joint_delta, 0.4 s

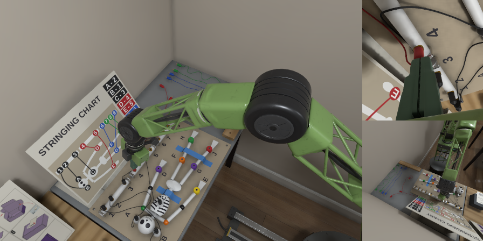R joints -6 52 78 15 46 105, 1028 150 63, 7 20 -98, -95 32 0, 0. Torso joints 548. Base. Camera 647 474 979, 28 -54 -80, -89 -46 0

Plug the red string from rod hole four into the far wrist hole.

R500496497498509503500 B500500500
